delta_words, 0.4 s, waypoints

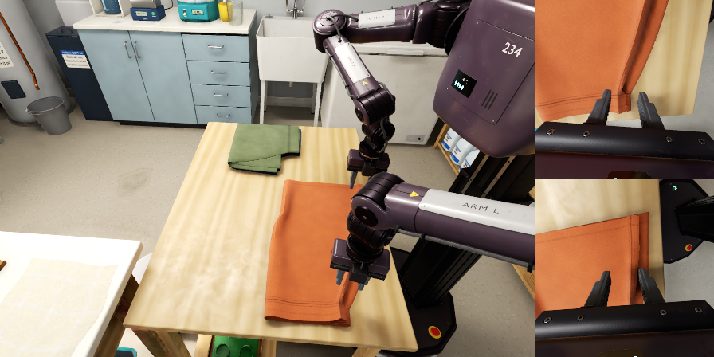R 296 623 649, 0 100 1, 99 0 -17, 40. L 195 620 325, 1 100 0, 96 0 -27, 38. Base. Camera 1505, 1 68 74, 100 -1 0

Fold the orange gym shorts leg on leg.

R right 1 down 32 near 28 cw 5 close 3 L right 1 down 34 away 17 cw 9 B500500500
